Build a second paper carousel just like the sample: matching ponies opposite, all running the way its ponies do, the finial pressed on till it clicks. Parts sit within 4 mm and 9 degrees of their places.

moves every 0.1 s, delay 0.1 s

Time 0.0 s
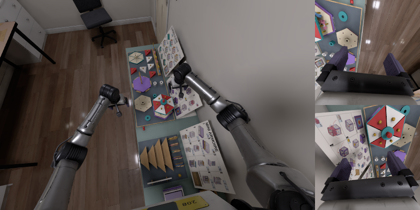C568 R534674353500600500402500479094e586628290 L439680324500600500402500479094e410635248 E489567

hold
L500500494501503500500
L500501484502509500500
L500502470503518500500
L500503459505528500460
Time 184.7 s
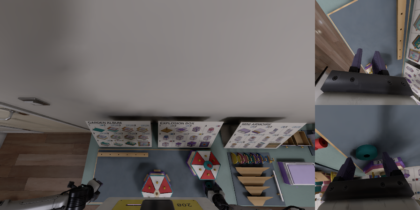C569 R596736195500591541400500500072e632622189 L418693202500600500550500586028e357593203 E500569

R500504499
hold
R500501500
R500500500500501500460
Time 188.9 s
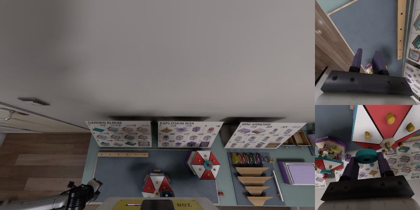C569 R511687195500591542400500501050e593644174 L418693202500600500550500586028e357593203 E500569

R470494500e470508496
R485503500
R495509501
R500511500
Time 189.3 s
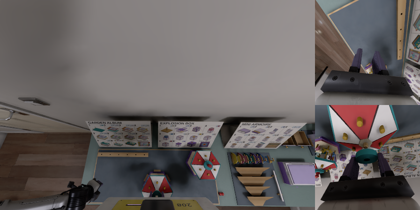C569 R500693195500591542400500501050e581653173 L415700202500600500550500587028e353600202 E500569

R500510500
R500509500
R501507500
R501507500
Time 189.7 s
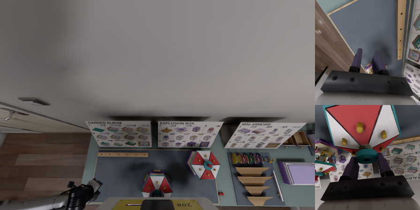C569 R500697195500591542400500500050e581653173 L415700202500600500550500587028e353600202 E500569

R500507500
R500506500
R500505500
R500504500
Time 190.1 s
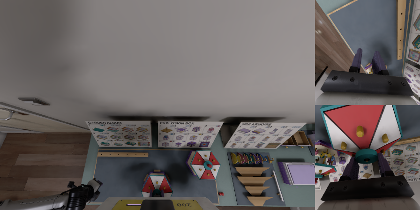C569 R500700195500591542400500501050e581653174 L415700202500600500550500587028e353600202 E500569

R500504500
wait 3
R500500500500500500518
hold
hold
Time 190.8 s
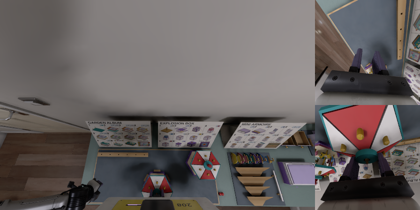C569 R500702195500591542400500500050e581653174 L415700202500600500550500587028e353600202 E500569

hold
hold
hold
hold
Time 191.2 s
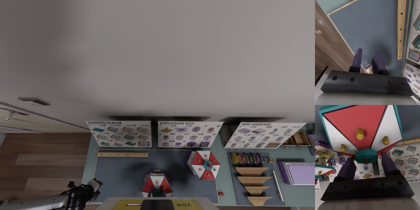C569 R500702195500591542400500500068e581653174 L415700202500600500550500587028e353600202 E500569

hold
R500498499
R500495498
R504490496500498500500e505499501
R510485494499496500500
R524487493498492500500
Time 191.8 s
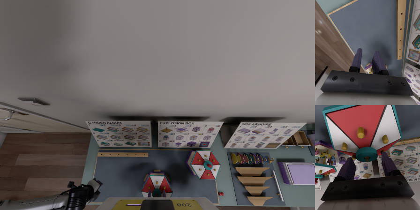C569 R500699194500591542400500499068e582653174 L415700202500600500550500587028e353600202 E500569

R541496490497488499500 L500500500
R554505490496485499500e558481517
R557512491495483499500e561477525
R557516492494481499472e557473528
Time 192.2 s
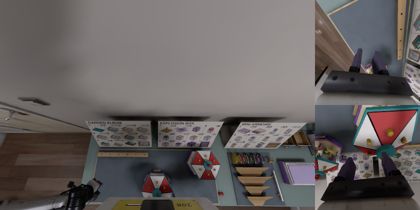C569 R523690190493593536402500480068e610638180 L418693203500600500550500586028e357593203 E500569

R557519491494478498500e552470528
R557521492493476497500e546469529
R556522492493474496500e539470529
R556522492493473495500e533471527
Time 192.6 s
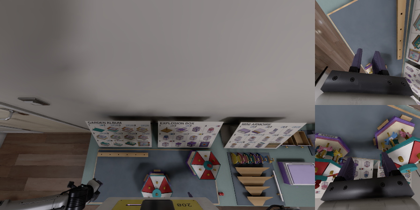C569 R544698186487596525412500453066e626628190 L418693203500600500550500586028e357592203 E500569

R557523492493472494500e526473524
R557524493494472493500e521476521
R557525493495473493500e516481518
R556525493495474493500e511485515
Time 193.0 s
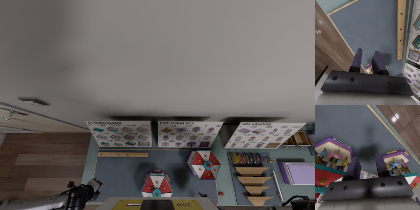C569 R569708183488599510439501421040e638616200 L418693203500600500550500586028e357593203 E500569

R556526494496476493500e508489512
R555527495498478494500e505493509
R555527494498480494500
R554526494498483494500
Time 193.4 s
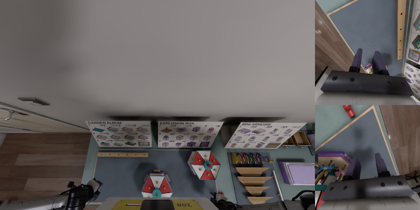C568 R593719181496600502471501404040e642611205 L418693203500600500550500586028e357593203 E500569

R550527496499485495500
R541524497500488496500
R528518498500492497500
R516512498500496498500
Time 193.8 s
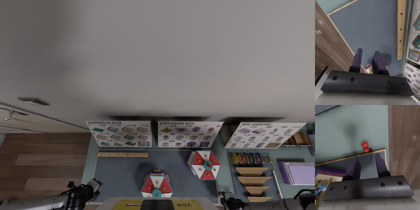C568 R614730179503600500494501400040e641612205 L418693203500600500550500586028e357592203 E500569

R506507499
R501503500
R500501500500500500500
hold
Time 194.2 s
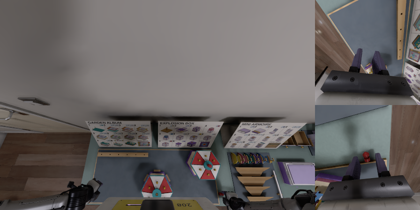C569 R619734178504600500497501400040e640614205 L418693203500600500550500586028e357592203 E500569

R500500500
hold
hold
hold
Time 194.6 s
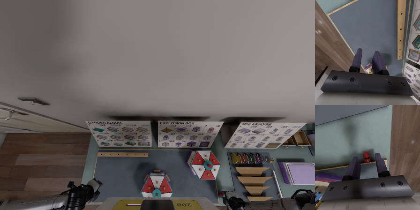C569 R619734179504600500498501400040e640614205 L418693203500600500550500586028e357592203 E500569

R502505502
R503511504
R502514503500499500500
R501515501
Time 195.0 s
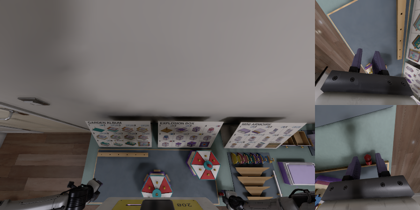C568 R619737180504600501498501400040e639615205 L418693203500600500550500586028e357592203 E500569

R501513501
R500510501e493509503
R500507500
R500504500
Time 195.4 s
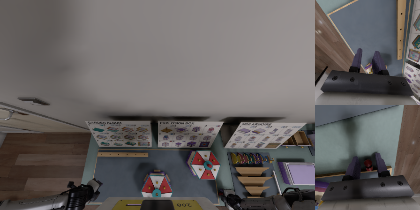C569 R620742180504600501499501400040e636620205 L418693203500600500550500586028e357592203 E500569

R500502499
hold
hold
R500500500500500500460
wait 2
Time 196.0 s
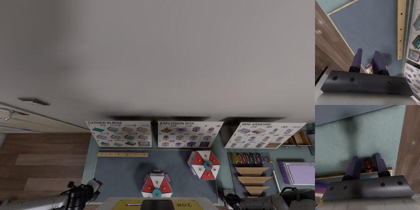C569 R620743180504600501498501400040e635621205 L418693203500600500550500586028e357592203 E500569

hold
hold
hold
hold
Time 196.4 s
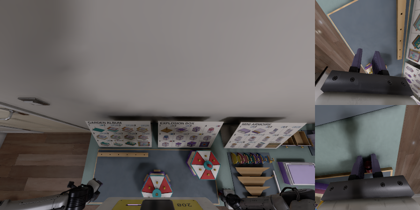C568 R620743180504600501498501400020e635621205 L418693203500600500550500586028e357592203 E500569

hold
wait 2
R500497500
R500494500
R501489500
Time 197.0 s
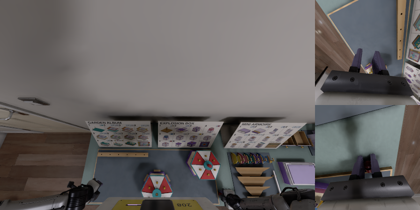C568 R620742180504600501499501400018e635621205 L418693203500600500550500586028e357592203 E500569

R498485500500501500500
R491479502500505497500
R480475504499510493500
R467471505498516489500
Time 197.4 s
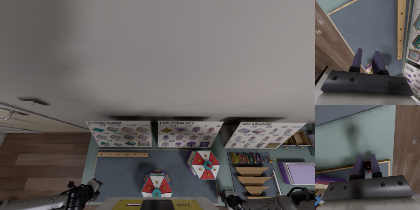C569 R617734180507600500493501400018e639616206 L418693203500600500550500586028e357592203 E500569

R456470505497520486500
R451470505495524484500e490513508
R448471504493527482500e484520509
R447472504490530481500e479526508
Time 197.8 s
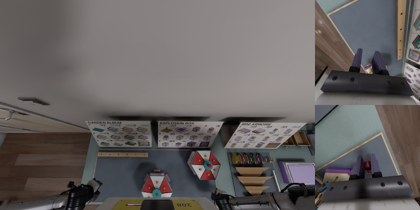C569 R599721182527596489462500407018e638617209 L418693203500600500550500586028e357592203 E500569

R447472503487532480500e475529507
R447473502483534481500e473528507
R447474501481535483500e473526506
R446474501478536485500
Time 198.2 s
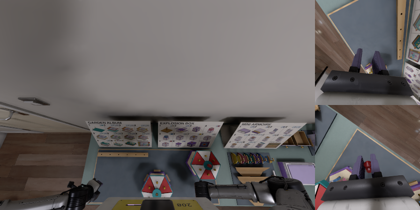C568 R573708183537577449419500441018e626630213 L418693203500600500550500586028e357593203 E500569

R445474502477536488500
R443475503476536492500
R442475503475536495500
R439474504475535498500
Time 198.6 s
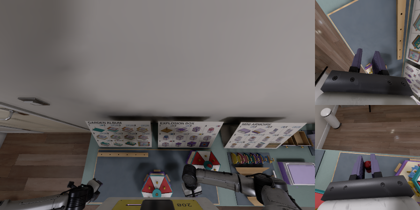C568 R553698184514553416401499483018e619636213 L418693203500600500550500586028e357592203 E500569

R437473506476534501500
R436474508478531503500
R437476509481528505500
R439477509484524506500
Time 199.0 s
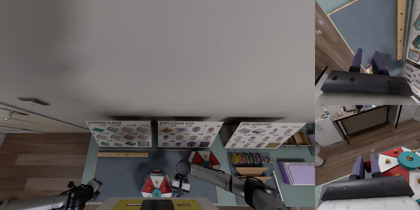C568 R526687187471521407405500530018e611642207 L418693203500600500550500586028e357592203 E500569

R443480509486521506500
R454486508490517505500
R467494506494512504500
R483503503497506502500
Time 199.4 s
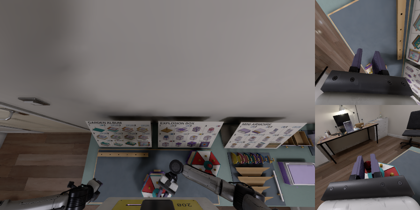C568 R505680190445502416416500555018e601647201 L418693203500600500550500586028e357592203 E500569

R494509501
R499509500
R500507500
R500504500
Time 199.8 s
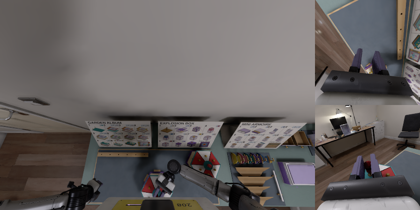C568 R502683191443500418418500557018e597648200 L418693203500600500550500586028e357592203 E500569

hold
hold
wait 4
R500502500
R500503500
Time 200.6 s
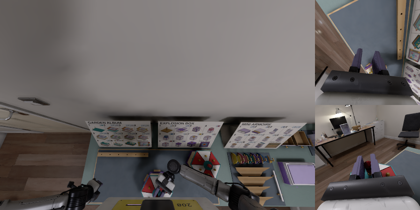C568 R502684191443500418418500557018e596649200 L418693203500600500550500586028e357592203 E500569

R500503500
R500503500
R500504500
R500504500
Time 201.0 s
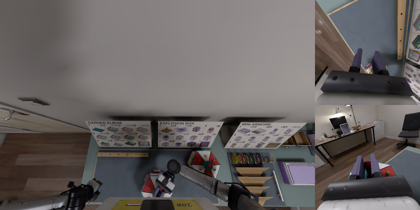C568 R502685191443500418418500557018e596649200 L418693203500600500550500586028e357592203 E500569

R500503500
R500502500
hold
hold
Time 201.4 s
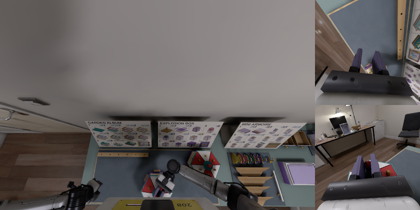C568 R502686191443500418418500557018e595649200 L418693203500600500550500586028e357592203 E500569

hold
R500501500
R500502500
R500502500
R500502500
R500503500
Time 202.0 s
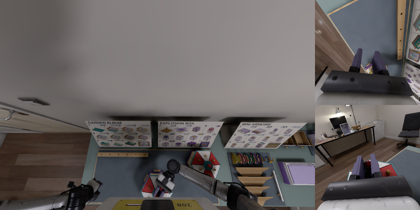C568 R502687191443500418418500557018e595649200 L418693203500600500550500586028e357592203 E500569

R500504500
R500505500
hold
R500505500
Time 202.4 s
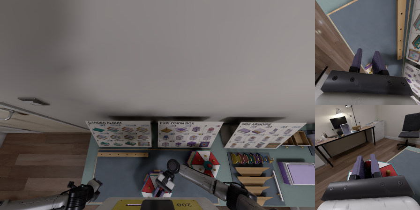C568 R502687191443499418418500557019e594649200 L418693203500600500550500586028e357593203 E500569

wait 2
R500502500
R500500500
R500499500
hold
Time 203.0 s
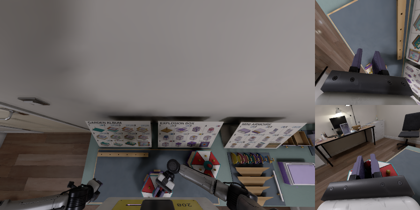C569 R502687191443500418418500557018e595649200 L418693203500600500550500586028e357592203 E500569

hold
hold
hold
R500500500
hold
hold
hold
R500500500500500500518
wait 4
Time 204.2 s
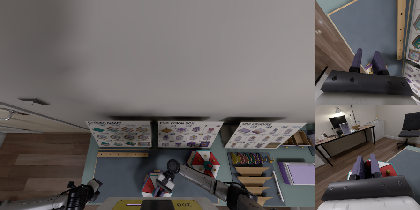C568 R502687191443500418418500557025e595649200 L418693203500600500550500586028e357592203 E500569

hold
hold
hold
R501499501
R503495504
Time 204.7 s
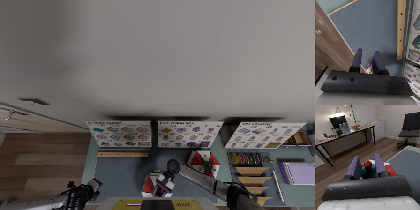C568 R502687191443500418418500557036e595649200 L418693203500600500550500586028e357592203 E500569

R507491509
R513489518
R520490529500500500534
R529490542
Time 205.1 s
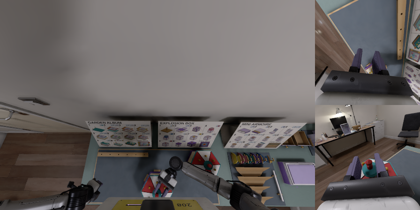C569 R506683196443500418418500557036e598648202 L418693202500600500550500586028e357592203 E500569

R534491549
R536492550
R532494545
R524496534
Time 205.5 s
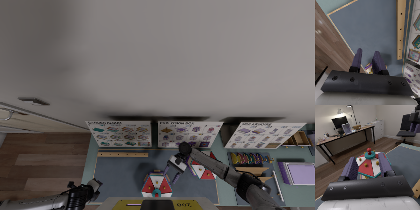C568 R521679217443501418418500557059e606644211 L418693203500600500550500586028e357592203 E500569

R514498521
R506499508
hold
hold
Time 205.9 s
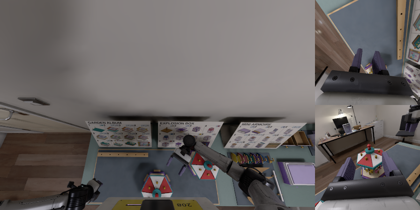C568 R526678225443500418418500557070e609642217 L418693203500600500550500586028e357592203 E500569

hold
hold
hold
hold
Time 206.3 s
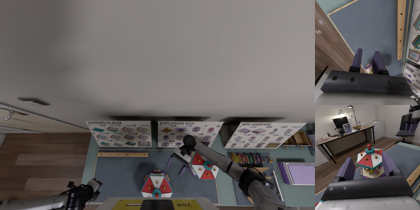C568 R526678225443500418418500557070e609642217 L418693203500600500550500586028e357592203 E500569

hold
hold
hold
hold
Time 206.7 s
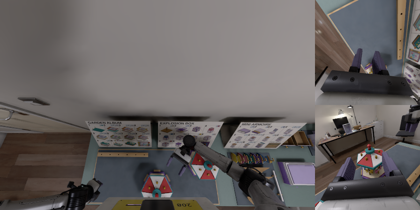C568 R526678225443500418418500557070e609642217 L418693203500600500550500586028e357592203 E500569

done
